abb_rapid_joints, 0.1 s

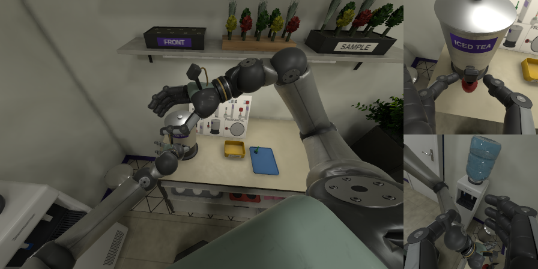R joints 48 52 -12 136 -66 21 163, 416 -59 549, 14 93 -35, 95 -3 30, 46, tips 0 -33 145, 23 31 146, 0 31 146, -23 31 146. L joints 37 16 -67 107 -5 -70 146, 574 -107 230, 72 -32 -61, -40 -91 0, 40, tips 0 30 145, 23 -101 130, 0 -27 147, -23 -101 130. Torso joints 858. Base. Head -25 47. Camera 129 -35 784, 62 -28 -73, -42 -91 0
T_ROB_R: MoveAbsJ [47.6,52.0,-11.5,135.9,-66.1,20.9,163.3], vmax, fine, tool0;
T_ROB_R: g_MoveTo 46.1;
T_ROB_R: Set_thumb [0.0,-32.7,144.8];
T_ROB_R: Set_index [23.0,31.1,146.3];
T_ROB_R: Set_middle [0.0,31.1,146.3];
T_ROB_R: Set_ring [-23.0,31.1,146.3];
T_ROB_L: MoveAbsJ [37.0,15.8,-66.9,107.2,-4.6,-70.4,146.3], vmax, fine, tool0;
T_ROB_L: g_MoveTo 39.7;
T_ROB_L: Set_thumb [0.0,29.9,144.9];
T_ROB_L: Set_index [23.0,-101.3,130.4];
T_ROB_L: Set_middle [0.0,-27.5,146.6];
T_ROB_L: Set_ring [-23.0,-101.3,130.4];
Set_torso [857.8];
Set_base [0.0,0.0,0.0];
Set_head [-24.6,46.8];

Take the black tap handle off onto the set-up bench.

T_ROB_R: MoveAbsJ [47.8,52.0,-11.5,135.9,-66.1,21.0,163.5], vmax, fine, tool0;
T_ROB_R: g_MoveTo 46.5;
T_ROB_R: Set_thumb [0.0,-32.9,144.9];
T_ROB_R: Set_index [23.0,30.8,146.6];
T_ROB_R: Set_middle [0.0,30.8,146.6];
T_ROB_R: Set_ring [-23.0,30.8,146.6];
T_ROB_L: MoveAbsJ [37.0,15.2,-67.7,104.0,-2.3,-67.3,144.7], vmax, fine, tool0;
T_ROB_L: g_MoveTo 40.0;
T_ROB_L: Set_thumb [0.0,29.5,144.8];
T_ROB_L: Set_index [23.0,-103.3,129.1];
T_ROB_L: Set_middle [0.0,-27.4,147.0];
T_ROB_L: Set_ring [-23.0,-103.4,129.1];
Set_torso [856.9];
Set_base [0.0,-0.1,0.0];
